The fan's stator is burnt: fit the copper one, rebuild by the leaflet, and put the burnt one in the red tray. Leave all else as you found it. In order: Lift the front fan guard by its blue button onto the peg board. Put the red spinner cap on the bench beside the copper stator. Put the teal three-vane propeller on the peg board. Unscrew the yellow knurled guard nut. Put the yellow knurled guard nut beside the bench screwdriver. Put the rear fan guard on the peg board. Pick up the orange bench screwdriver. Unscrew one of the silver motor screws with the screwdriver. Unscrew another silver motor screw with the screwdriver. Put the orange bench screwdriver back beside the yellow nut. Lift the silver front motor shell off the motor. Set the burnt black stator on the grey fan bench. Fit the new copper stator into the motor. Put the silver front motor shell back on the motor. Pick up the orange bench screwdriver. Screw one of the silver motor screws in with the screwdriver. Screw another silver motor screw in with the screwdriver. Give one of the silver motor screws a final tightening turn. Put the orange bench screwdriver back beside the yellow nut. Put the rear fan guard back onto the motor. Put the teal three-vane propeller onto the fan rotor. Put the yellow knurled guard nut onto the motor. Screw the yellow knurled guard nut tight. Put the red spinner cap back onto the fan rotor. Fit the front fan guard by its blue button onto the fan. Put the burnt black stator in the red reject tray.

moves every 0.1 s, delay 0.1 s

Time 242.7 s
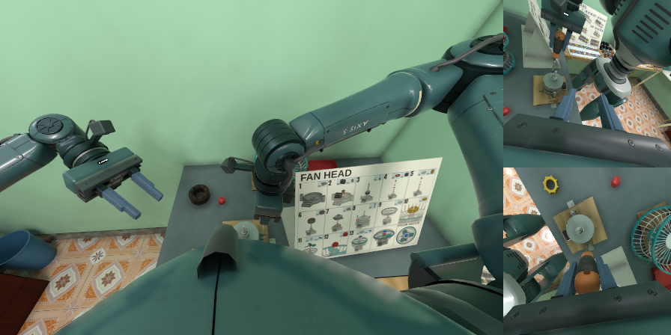C548 R508593295498600501525499597033e580521315 L449574290576548456463475410042e372555249 E492548

R501503501500558500500e498499501
R501503501500560500500
R501503501500560500500
R501503500500560500500e499498501
R501503500500560500500
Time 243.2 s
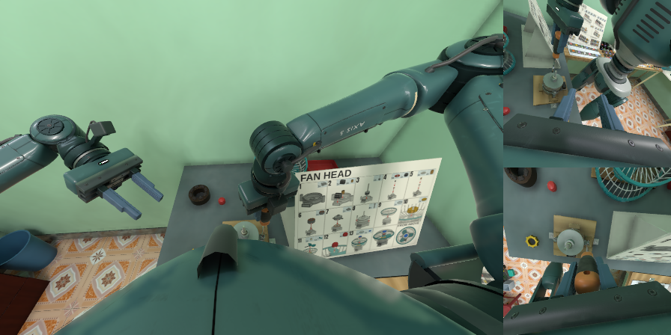C548 R509593296500600502598499521033e579521315 L449574290576548456463475410042e372555248 E492548

R501503500500560500500
R502503500500560500500e499498500
R502503500500560500500
R501503499500559500500
R501503499500560500500e499498500
